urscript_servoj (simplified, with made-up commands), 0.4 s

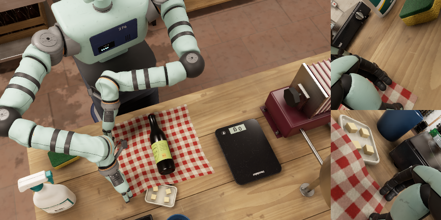R joints 88 67 -81 101 -142 68 -132, 607 -218 12, 1 0 -100, 100 0 1, 31, tips 12 18 104, 18 62 105, 3 61 105. L joints 96 12 -76 104 77 -100 112, 385 -170 12, 0 0 -100, -85 53 0, 31, tips 12 -18 104, 17 -62 105, 4 -62 105. Torso joints 187. Base. Camera 938 -212 1073, -44 22 -87, 49 87 -3
right: servoj([1.5439, 1.1670, -1.4096, 1.7664, -2.4720, 1.1936, -2.3019])
right: rq_move(158)
right: set_thumb([0.012, 0.018, 0.104])
right: set_index([0.018, 0.062, 0.105])
right: set_middle([0.003, 0.061, 0.105])
left: servoj([1.6815, 0.2111, -1.3294, 1.8217, 1.3404, -1.7389, 1.9608])
left: rq_move(156)
left: set_thumb([0.012, -0.018, 0.104])
left: set_index([0.017, -0.062, 0.105])
left: set_middle([0.004, -0.062, 0.105])
set_torso([0.187])
set_base([0.000, 0.000, 0.0000])

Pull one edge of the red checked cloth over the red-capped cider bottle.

right: servoj([1.5418, 1.1673, -1.4104, 1.7637, -2.4678, 1.1911, -2.3044])
right: rq_move(170)
right: set_thumb([0.013, 0.021, 0.104])
right: set_index([0.018, 0.058, 0.105])
right: set_middle([0.003, 0.057, 0.105])
left: servoj([1.6771, 0.2092, -1.3318, 1.8114, 1.3370, -1.7311, 1.9495])
left: rq_move(170)
left: set_thumb([0.013, -0.022, 0.105])
left: set_index([0.017, -0.058, 0.106])
left: set_middle([0.004, -0.058, 0.106])
set_torso([0.186])
set_base([0.000, 0.000, 0.0003])
